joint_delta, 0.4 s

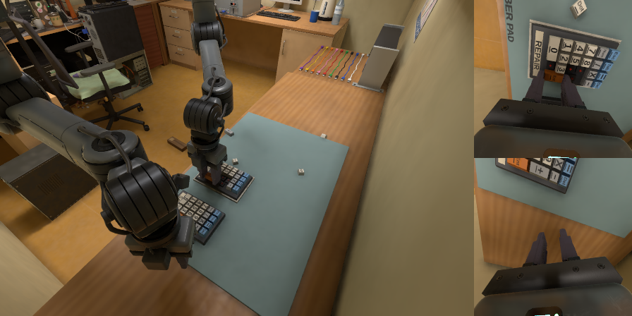R joints -14 2 -1 108 19 -94 43, 348 -270 100, 0 0 -100, 87 49 0, 28. L joints -1 5 -49 91 -33 -86 -8, 252 -31 45, 0 1 -100, 100 0 0, 35. Torso joints 627. Base. Camera 526 -348 537, -35 61 -71, 85 52 2

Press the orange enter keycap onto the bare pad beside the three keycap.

R500501501502500498500500 L511504485479508521506490 T499 B500500500
